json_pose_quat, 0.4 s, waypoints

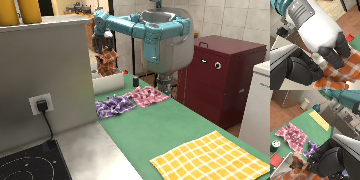R 468 17 264, 0 0 -100, 7 100 0, 0, tips 16 36 124, 23 49 125, 4 47 125. L 544 22 264, 0 0 -100, -14 99 0, 0, tips 14 -42 124, 22 -47 125, 4 -51 125. Base. Camera 1002 1228 601, -46 -78 -44, -85 52 -3
{"right": {"position": [0.468, 0.017, 0.264], "rotation": [0.002, -0.036, -0.999, 0.001], "gripper": 0.000, "thumb": [0.016, 0.036, 0.124], "index": [0.023, 0.049, 0.125], "middle": [0.004, 0.047, 0.125]}, "left": {"position": [0.544, 0.022, 0.264], "rotation": [0.002, -0.072, 0.997, 0.000], "gripper": 0.000, "thumb": [0.014, -0.042, 0.124], "index": [0.022, -0.047, 0.125], "middle": [0.004, -0.051, 0.125]}, "base": [0.000, 0.000, 0.000]}

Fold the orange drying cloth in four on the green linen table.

{"right": {"position": [0.468, 0.016, 0.275], "thumb": [0.018, 0.057, 0.116], "index": [0.019, 0.034, 0.118], "middle": [0.005, 0.040, 0.121]}, "left": {"position": [0.543, 0.022, 0.275], "thumb": [0.018, -0.060, 0.116], "index": [0.019, -0.035, 0.119], "middle": [0.005, -0.046, 0.122]}}
